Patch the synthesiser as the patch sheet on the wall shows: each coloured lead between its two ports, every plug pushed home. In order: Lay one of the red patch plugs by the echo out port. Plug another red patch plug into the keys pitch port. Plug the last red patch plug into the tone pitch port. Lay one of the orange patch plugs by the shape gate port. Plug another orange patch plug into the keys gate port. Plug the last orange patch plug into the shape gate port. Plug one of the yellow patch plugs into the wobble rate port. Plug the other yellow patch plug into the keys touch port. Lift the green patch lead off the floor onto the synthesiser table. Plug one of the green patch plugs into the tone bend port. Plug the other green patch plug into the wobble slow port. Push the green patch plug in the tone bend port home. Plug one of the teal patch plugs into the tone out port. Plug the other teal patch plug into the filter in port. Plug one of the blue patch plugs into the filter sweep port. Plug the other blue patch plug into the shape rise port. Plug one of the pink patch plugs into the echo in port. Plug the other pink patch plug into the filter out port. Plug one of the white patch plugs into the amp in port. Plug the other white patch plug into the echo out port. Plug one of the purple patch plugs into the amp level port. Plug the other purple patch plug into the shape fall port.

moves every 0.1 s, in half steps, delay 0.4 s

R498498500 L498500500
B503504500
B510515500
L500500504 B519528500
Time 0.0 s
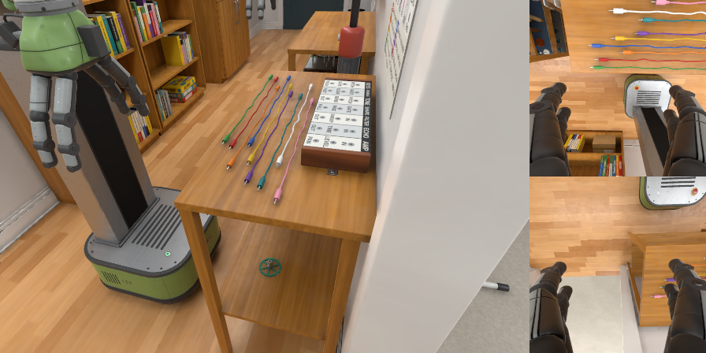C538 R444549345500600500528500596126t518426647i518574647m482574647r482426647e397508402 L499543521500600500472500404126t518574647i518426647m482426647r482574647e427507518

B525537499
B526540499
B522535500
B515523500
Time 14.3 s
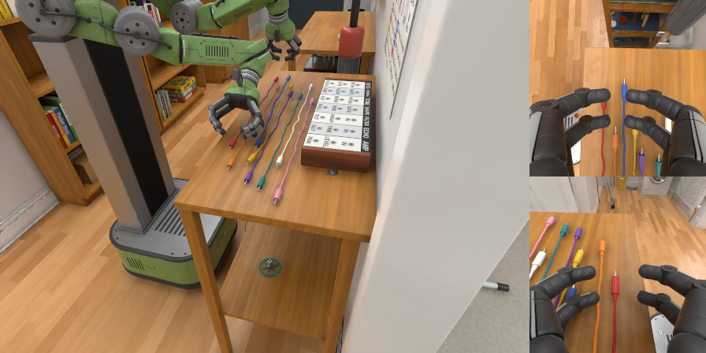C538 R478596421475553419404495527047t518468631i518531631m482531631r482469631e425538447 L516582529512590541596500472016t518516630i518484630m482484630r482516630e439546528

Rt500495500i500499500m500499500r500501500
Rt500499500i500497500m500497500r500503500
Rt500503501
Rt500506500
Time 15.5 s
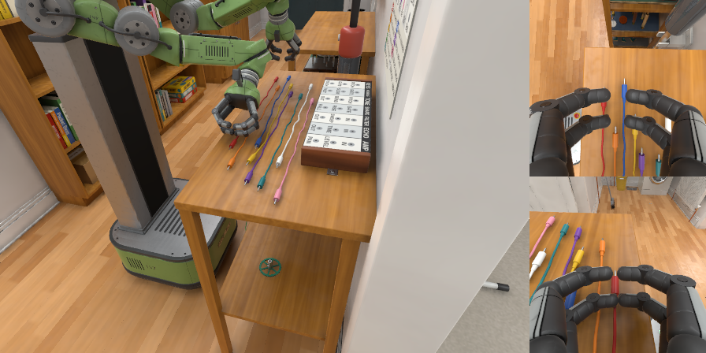C538 R478596421475553419404495527008t518486629i518509628m482510628r482491628e425538447 L516582529512590541596500472016t518516630i518484630m482484630r482516630e439546528

R498504500
hold
hold
Rm500502501
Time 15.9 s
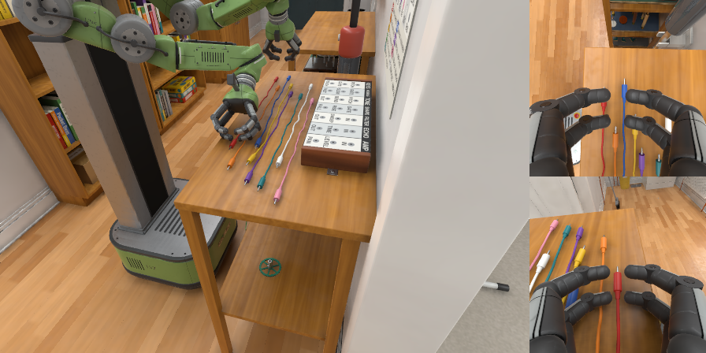C538 R479599421482553417404509527016t518484631i518516630m482515630r482485630e422542447 L516582529512590541596500472016t518516630i518484630m482484630r482516630e439546528

hold
hold
hold
hold
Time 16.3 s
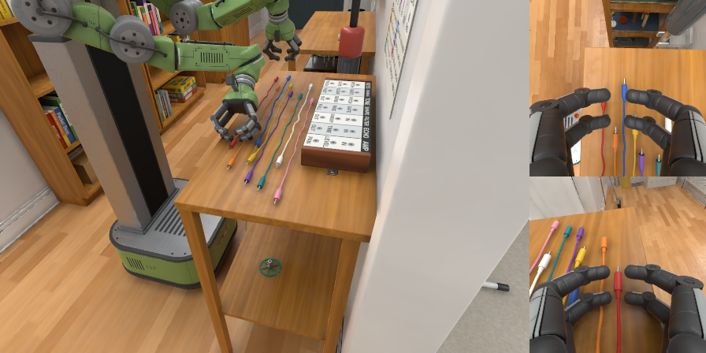C538 R479599421483553417404510526016t518484631i518516630m482515630r482484630e421543446 L516582529512590541596500472016t518516630i518484630m482484630r482516630e439546528

hold
Rm500502502
hold
Rt500502499i500499500m500500501r500502500
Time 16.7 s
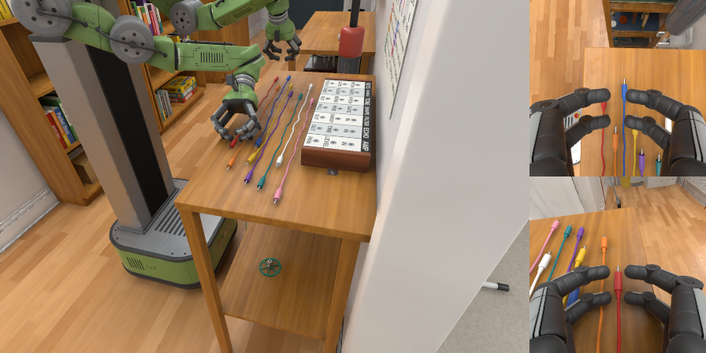C538 R479599421483553417404510526016t518484631i518516630m482515630r482484630e421543446 L516582529512590541596500472016t518516630i518484630m482484630r482516630e439546528

Rt500505500i500495500m500496501r500505500
Rt500505500
Rt500504500i500495500m500495500r500505500
Rt500504500i500495500m500495500r500505500
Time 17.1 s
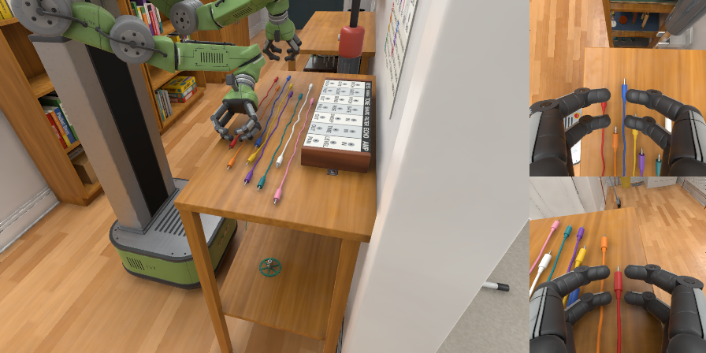C538 R479599421483553417404510526015t518484631i518516630m482515630r482484630e421543446 L516582529512590541596500472016t518516630i518484630m482484630r482516630e439546528

Ri500495500m500495500r500505500
Rt500504500i500495500m500495500r500505500
Rt500504500i500495500m500499500r500500499
Rt500504500i500495500m500500499r500499500
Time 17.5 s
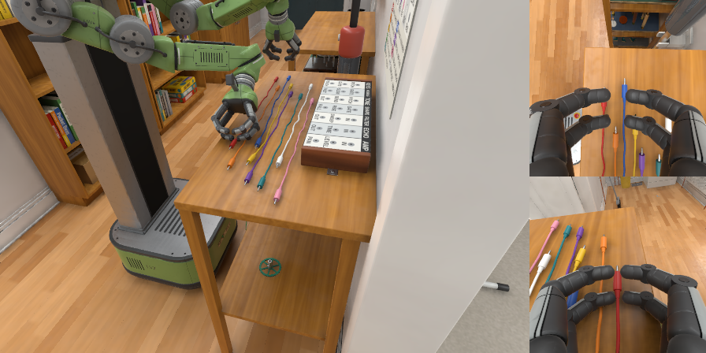C538 R478599422483553417404510526005t518489631i518511630m482512631r482490631e421543446 L516582529512590541596500472016t518516630i518484630m482484630r482516630e439546528

Rt500505499i500494499m500500499
Rt500505499i500494499
Rt500506499
Rt500504496i500492495m500495498r500506497
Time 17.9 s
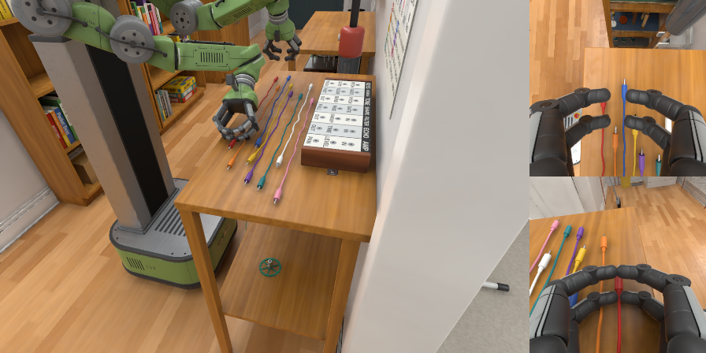C538 R478599422483553417404510526000t518493631i518506631m482510631r482492631e421543447 L516582529512590541596500472016t518516630i518484630m482484630r482516630e439546528

Rt500511491i500483487m500486492r500515490
Rt500513489i500479484m500483490r500518488
Rt500519484i500472476m500474481r500526479
Rt500520483i500470473m500472479r500528477
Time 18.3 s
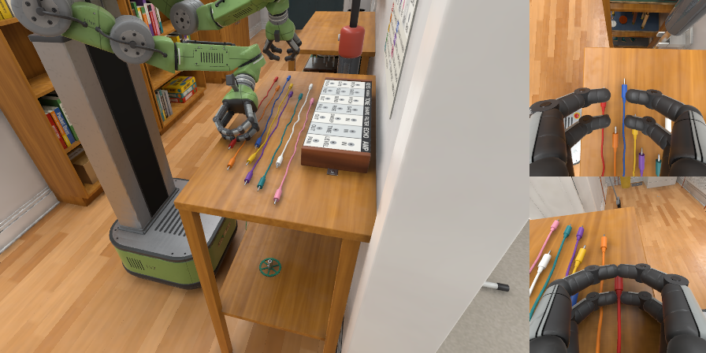C538 R478599421483553417404510526000t518495633i518506633m482510630r482491631e421543446 L516582529512590541596500472016t518516630i518484630m482484630r482516630e439546528

R498496498
R498488498502500500500i500471474
R500482500506500499500r500528476
R502478502512500497500m500473478
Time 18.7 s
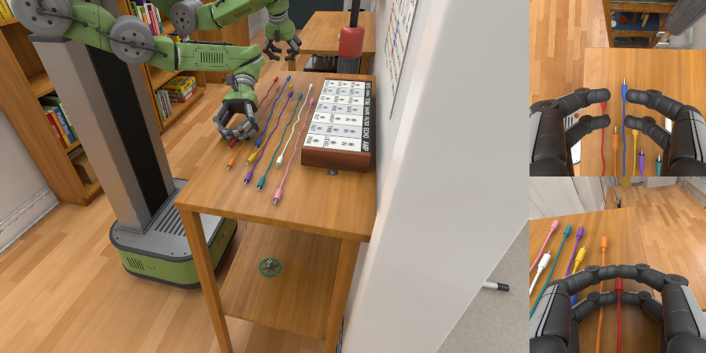C538 R478599422483553417404510527000t518495631i518505632m482510630r482492631e421543446 L516582529512590541596500472016t518516630i518484630m482484630r482516630e439546528

R506478501520500496500 L498498500
R508482503524498497500
R508484503528498497500
R508486503528500497500
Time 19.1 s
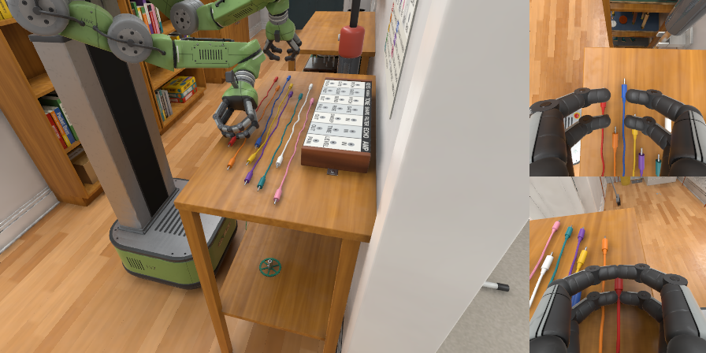C538 R479597422483556419404510527000t518496631i518505631m482510630r482492631e420542446 L517582529512590541596500472016t518516630i518484630m482484630r482516630e439546528

R508486503528500497500
R508486503530498497500
R508486503530498497500 L494500499508500497500
R508486503528498497500 L490500499519500494500
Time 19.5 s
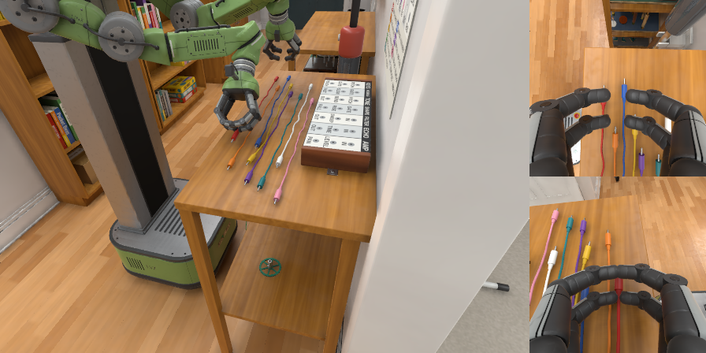C538 R481594422485571431404507527000t518496631i518505631m482510630r482492631e417540444 L517582529512590541596500472016t518516630i518484630m482484630r482516630e439546528

R509486505528498495500 L484500500533500490500
R508488503528500495500 L480502500541500488500
R506490503524500497500 L480502498545500487500
R504492504520500498500 L480502498545500487500
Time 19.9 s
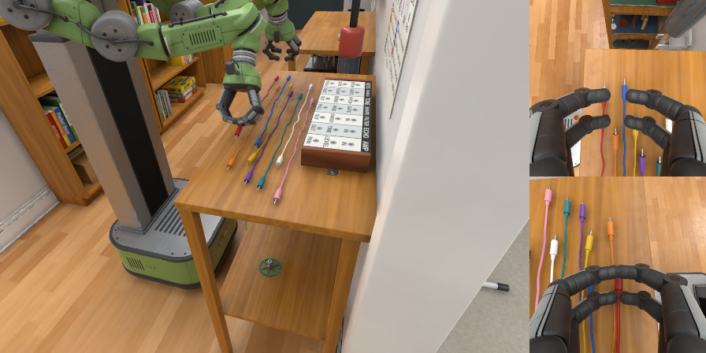C538 R483591424488584447404503528000t518496631i518505631m482510630r482492631e415539441 L516582529513588545596500472016t518516630i518484630m482484630r482516630e439547528

R502494502512500499500 L482504500541500489500
L484504500531500493500
L490502499519500494500
hold
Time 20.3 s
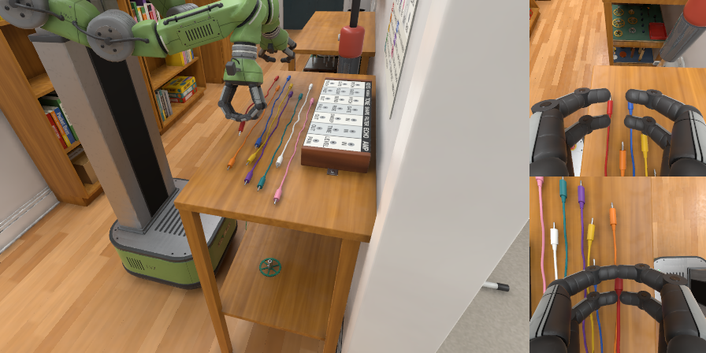C538 R485589425490593464404501527000t518496631i518505631m482510630r482492631e415539440 L513582530520570569596499472016t518516630i518484630m482484630r482516630e436549527

hold
hold
hold
hold
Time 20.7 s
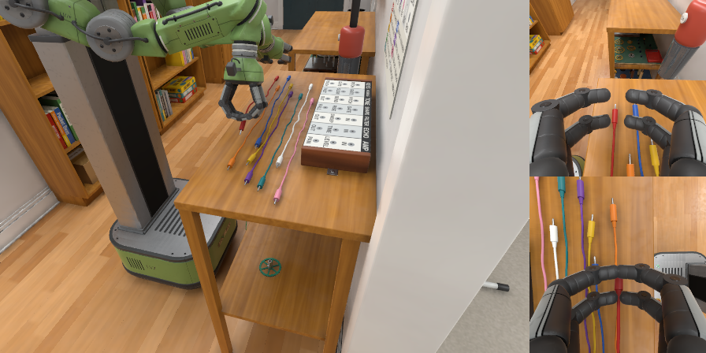C538 R485589425491594467404500527000t518496631i518505631m482510630r482492631e415538439 L510582530524553581596499472016t518516630i518484630m482484630r482516630e435551527

R498498502 L498500502
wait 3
L498520504501500506500
L497542508503502510500
L497554508503502510500
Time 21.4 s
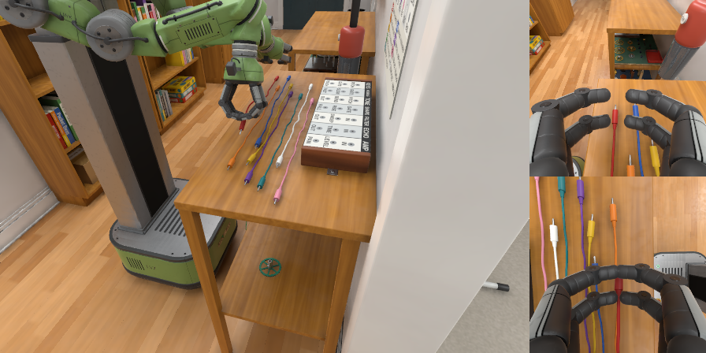C538 R485589425491594467404500527000t518496631i518505631m482510630r482492631e415538439 L510582530524553581596500472016t518516630i518484630m482484630r482516630e434551527

L497554506503502508500
L498548504501502506500
L498538502
L498526500
